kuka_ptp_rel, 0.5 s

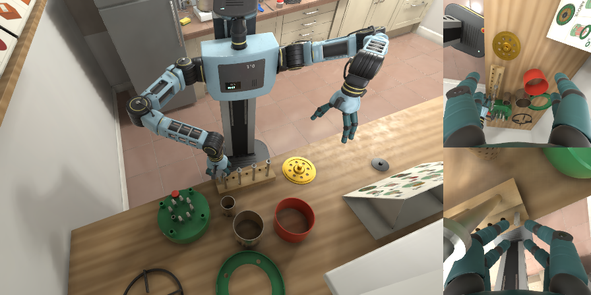R joints 89 46 -103 111 -92 78 -13, 416 -150 794, -7 1 -100, -21 -98 0, 22, tips 18 -19 131, 19 19 131, -19 19 131, -19 -19 131. L joints 132 63 -110 103 -63 92 67, 453 261 1050, 9 -18 -98, 89 45 0, 112, tips 19 66 131, 19 -66 131, -19 -66 131, -19 66 131. Torso joints 606. Base. Camera 967 -118 1650, -63 -1 -78, 10 99 -9

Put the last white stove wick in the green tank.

R: PTP_REL {A1 1.26, A2 -0.39, A3 -1.91, A4 -0.24, A5 0.54, A6 -1.29, A7 -0.04}
R: GRIP(5.3)
R: SET_thumb({thumb_x 0.0, thumb_y 10.2, thumb_z 0.0})
R: SET_index({index_x 0.0, index_y -8.0, index_z 0.0})
R: SET_middle({middle_x 0.0, middle_y -11.3, middle_z -0.1})
R: SET_ring({ring_x 0.0, ring_y 7.5, ring_z 0.0})
L: PTP_REL {A1 0.15, A2 -0.14, A3 0.12, A4 -0.23, A5 0.16, A6 0.25, A7 -0.01}
SET_torso({t1 -2.1})
